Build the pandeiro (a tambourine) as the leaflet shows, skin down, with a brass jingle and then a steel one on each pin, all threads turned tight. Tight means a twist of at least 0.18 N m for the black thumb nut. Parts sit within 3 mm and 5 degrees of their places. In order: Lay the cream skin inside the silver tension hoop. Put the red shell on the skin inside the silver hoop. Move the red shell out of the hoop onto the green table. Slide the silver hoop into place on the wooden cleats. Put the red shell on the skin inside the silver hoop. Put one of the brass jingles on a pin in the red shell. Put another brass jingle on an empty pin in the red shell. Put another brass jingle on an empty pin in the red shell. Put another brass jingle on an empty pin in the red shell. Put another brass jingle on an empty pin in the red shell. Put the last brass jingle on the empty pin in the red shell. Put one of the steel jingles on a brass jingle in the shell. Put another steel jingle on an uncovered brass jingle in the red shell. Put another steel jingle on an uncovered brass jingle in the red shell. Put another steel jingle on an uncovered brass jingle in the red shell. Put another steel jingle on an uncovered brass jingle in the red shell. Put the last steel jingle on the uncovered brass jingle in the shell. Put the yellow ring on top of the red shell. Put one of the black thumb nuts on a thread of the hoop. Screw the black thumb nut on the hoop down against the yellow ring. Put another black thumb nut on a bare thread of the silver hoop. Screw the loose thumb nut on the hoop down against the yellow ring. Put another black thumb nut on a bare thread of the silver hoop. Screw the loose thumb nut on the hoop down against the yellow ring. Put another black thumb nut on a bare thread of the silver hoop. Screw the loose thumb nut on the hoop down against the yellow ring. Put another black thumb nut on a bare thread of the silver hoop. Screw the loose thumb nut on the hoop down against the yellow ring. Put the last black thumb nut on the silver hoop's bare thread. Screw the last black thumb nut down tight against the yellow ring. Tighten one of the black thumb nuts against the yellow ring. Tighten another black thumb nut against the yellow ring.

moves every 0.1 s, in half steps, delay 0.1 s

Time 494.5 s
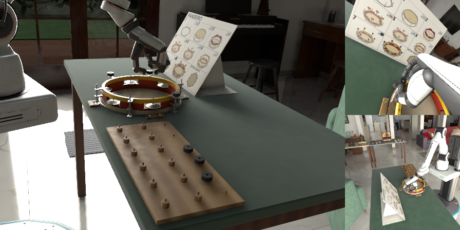C522 R485592574501600498595500532014t525542655i525592657m508562605r486557593l469555585e415454499

R499498496504478501500m500500501
Ri499500500l501500500
hold
Rt500502500i500497500
Rt500505500i501495500
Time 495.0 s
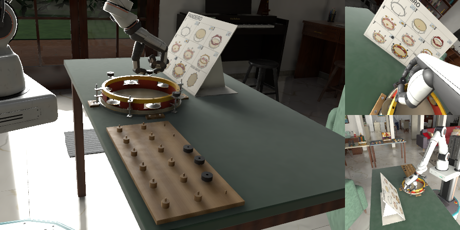C522 R485592574500600500591500541014t525542655i524592657m508562605r486558594l470555585e415453497

Ri501495500
Ri501494500
Rt500498500i500494500
Rt500501498i500497498m500500499l500500499
Rt501505497i501495496m500500496r500500496l500501497
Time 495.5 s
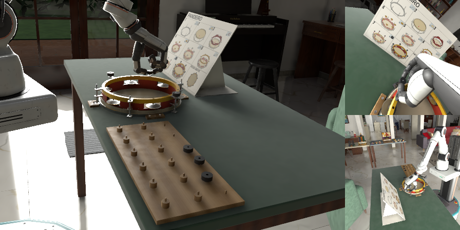C522 R485592574500600500591500541009t524543655i525586658m509562605r486558594l470555585e415453497

Rt501509496i501493495m500500495l501500496
R499496497500504500500m500500495r500500496l501501496
R499496497500536500500t501509498i501492497m500500496r500500496l501501496
R499496497500574500500m500500496r500500496
R498494499500594500500m500500496r500501496l501501497
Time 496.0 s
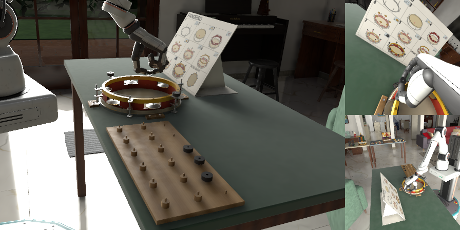C522 R485592574500600500599500515007t525545655i525585656m509562598r486557587l470557579e414455501

R496496499498600499500t500509496m500500496r500501496l500501497
R496498499498602499500t501509496m500500496r500501496l500501497
R496498501498604499500m500500496r500501496l500501497
R497496501497606501500m500500496r499501497l500501497
R497496501499606502500
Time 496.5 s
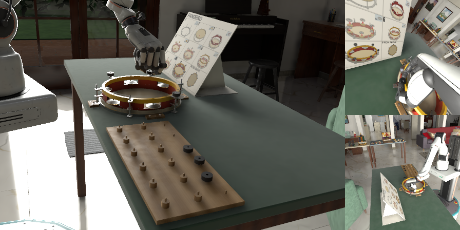C522 R484592574501600500567499426007t524545654i525585657m509562591r486559581l469559574e419469519

R497498501499606502500m500502498r499502498l500501498
R497498501499604502500
R500498500501604503500
R500496500501606503500
R502496501501606503500
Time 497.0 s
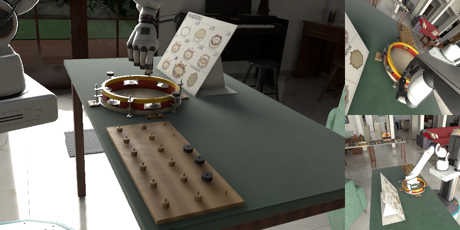C522 R484592575501600499474499403008t524545654i525585657m509564589r485560580l469560572e434490528

R502498501502606501500
R504496501502602501500
R504496499503598503500
R503496499504576501500
R503494499504542501500
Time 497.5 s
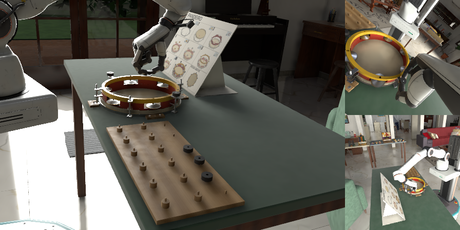C522 R484592575500600497408499461008t524546654i525586657m509564589r485560580l469560572e446496522

hold
R501496498
hold
R501496498502498501500t501504499i501495498
R501496498500494500500t500501500i500499500
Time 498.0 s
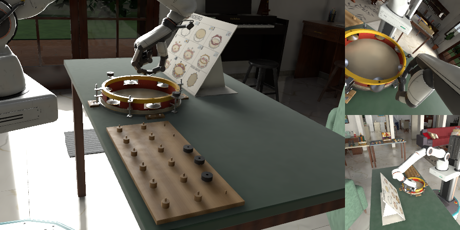C522 R484592576499600499406499465008t524546654i525586657m509564589r485560580l469560572e446495521

R501496498501484498500t500499500i500501500
R499498497501470498500t500498500i500501500
R497498495500450500500t500497499i500501499
R497500495500426500500i500502499
R497500497498408499500t500497500i500503499
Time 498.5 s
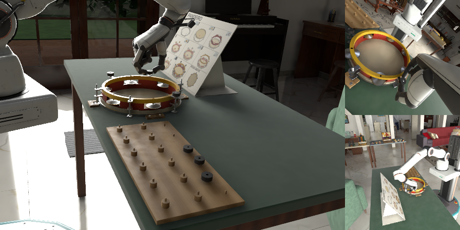C522 R484592575500600501427500432013t524543654i525589657m509564589r485560580l469560572e442496525

R497498497496402499500t500499500
R497498495496402499500i500502500m500499502r500499502l500499502
R500498494499400497500m500499508r501498506
R500498494499400497500m500497511r501498505l500497507
R499496496499402497500m500498511r501498509l500499504
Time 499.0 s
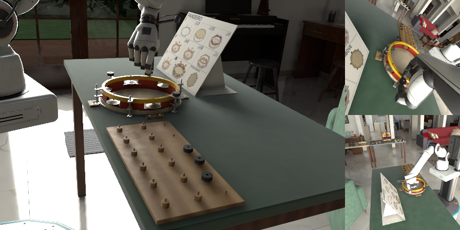C522 R484592575499600500512500401014t524541654i525592656m509562597r486558584l468558575e428482526

R499498496499400497500t500500501m500500508r500499507l501498507
R502496494499402497500r499499506l502499506
R499496496499404497500r499500503
R499498496501402498500m500500501r500500502
R501498496501402498500l500500501
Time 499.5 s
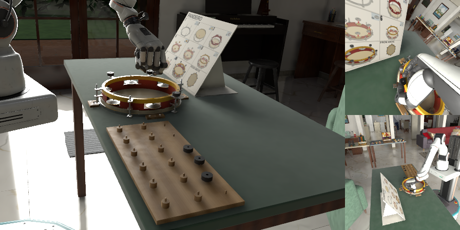C522 R485592574500600499587500451014t524541655i525592657m509562605r486557593l470556583e416464514

R501498496503400499500m500500501r500500501
R501498498502402501500l500500501
R499498497502404501500
R499498496503422499500
R497498495504458499500t500501499
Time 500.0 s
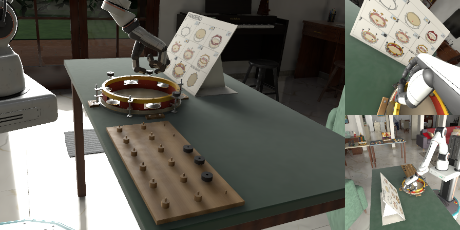C522 R485592574500600498593500537015t525541655i525592657m509562605r486557594l470556584e415454498

hold
R499498497502500501500
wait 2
Rt500504500i500496500
Ri500495500
Ri500495500
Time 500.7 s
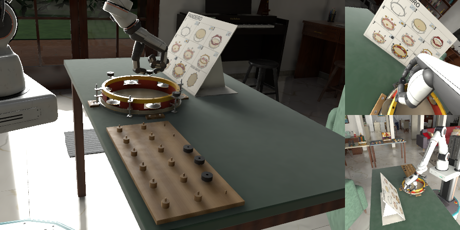C522 R485592574500600500591500541011t525544654i525590657m509562605r486557594l470556585e415453497

Rt500498500i501495500
Ri501495500
Rt500503498i501495497m500500499r500500499l501500499
Rt501511496i502490494m500500496r500500496l501500496
Rt502518493i503484491m500500495
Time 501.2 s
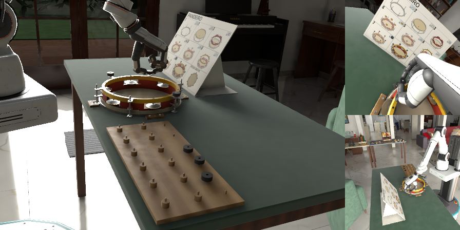C522 R485592574500600500591500541009t525544654i526585656m509562605r486557593l470556584e415453497

R499496497500514500500m500500495r500500496l501501496
R501496498500552500500t501517494i502484492m500500495r500500496l501501496
R501496498500584500500m500500496r500500496
R496496499500598500500t502517493m500500496r500501496l500501497
R497498497498600499500m500500496r500501496l500501497
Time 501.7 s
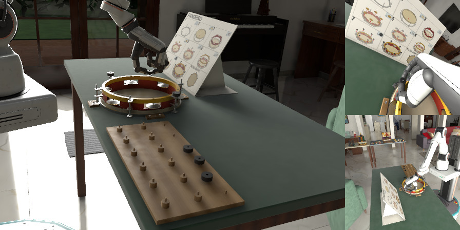C522 R485592574500600500600500498006t524546654i525584656m509562597r486557586l470557578e414457505

R496498499498602499500
R496498499497604501500m500500496r499501496l500501497
R498498499499606502500
R498498499499604502500m500501497r499501497l500501498
R498496499499606502500i503484492m500502498r500502498
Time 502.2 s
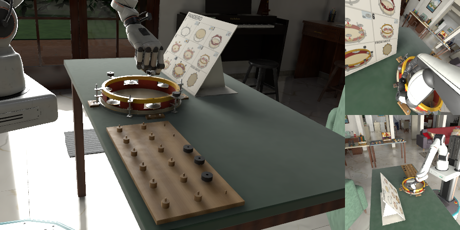C522 R484592574501600500553499415006t524546654i525585656m509562591r486558581l469559573e422475523

R499498502499604502500
R499498502499604502500
R500498500501606503500m500500499r499502499
R502498501503606503500
R502498501503604503500
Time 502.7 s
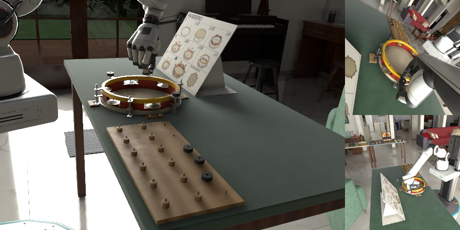C522 R484592575501600498457499410007t523546654i525585656m509564589r486561580l469559573e438495528

R502498501502604501500
R502496501502598501500
R503496499504562501500
R503496499506524502500
hold
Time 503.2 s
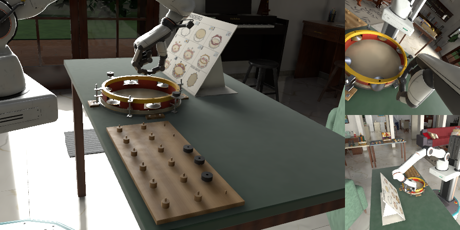C522 R484592575500600498406499465007t522546654i525585656m509564589r485561579l469559573e446495521

R500496500502500501500
hold
Rt506517492i503485492
Rt504514494i502487494
R501496498500498500500t502505498i501495498
R501496498500494500500t500499500i499500500l500500501
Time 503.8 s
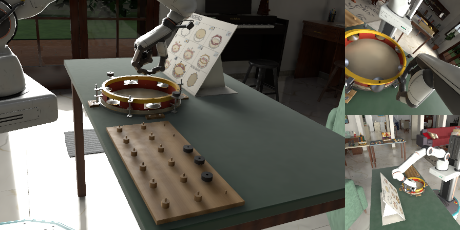C522 R484592575499600499406499465007t522546654i525585656m509564589r485561579l469559573e446495521

R501498498501490498500t500499500i500501500l500500501
R501498498501488498500t500498500i500501500l501500500
R499498497500476500500t500498500i500501500l501500500
R499498497500460500500t500496500i500503499
R499498497500434500500
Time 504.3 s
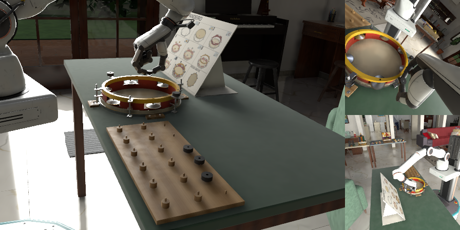C522 R484592575500600500414500450011t522543654i525588657m509564589r485561579l469559573e444496524

R497500495498412499500t500499500i500503499
R497500495498402499500i500501500
R497498495498400499500t501501500i500501500m500499504r500499502l500499502
R499498496499400497500m500498509r500500505
R499498496497406497500t502500500m500497511r501498506l501496505
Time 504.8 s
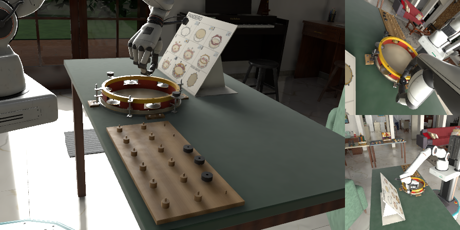C522 R484592575499600501481500402014t522542654i525591656m509563591r485560581l468559574e431487527

R499496496497438497500m500499510r501495506l500499504
R499496497499476497500m500500507r500497507l501498507
Rm500501505r500499507
Rl502499505
Rr500500503
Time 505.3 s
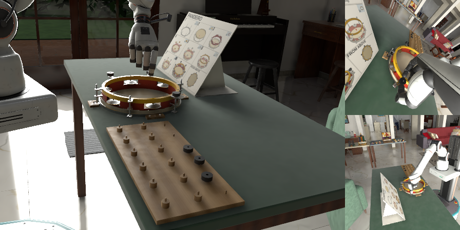C522 R484592575500600499518499402014t524541654i525592656m509562604r486557592l469555582e427481526

Rl501500502
Rt500505500i500496500
hold
Ri500496500
Rt501498500i499500500
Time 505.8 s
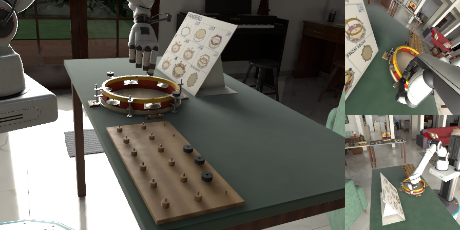C522 R484592575500600499518499402011t524543654i525589657m509562605r486557594l470555585e427481526

Rt501504498i501495498m500500499r500500499l500500499
Rt502511495i502489494m500500496r500500496l500500496
Rt502517493i503484492m500500495l501501496
Rm500500495r500500496l501501496
R501496496500514500500t502517494i503485494m500500495r500500496l501501496
R501496496500542500500m500500496r500500496
R501498498500564500500t502517493m500500496r500501496l500501497
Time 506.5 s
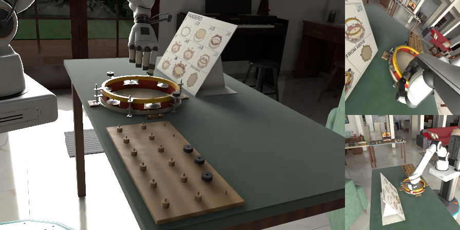C522 R484592574500600499509499400007t524545654i526586656m509562597r486557587l470556578e429484527

R501498498502572501500i502485493m500500496r500501496l500501497
R500498500502574501500
R500498500502572501500t506516493m500500496r500501496l500501497
R500498500502572501500
R500498500502572501500m500501497r499502498l500501498
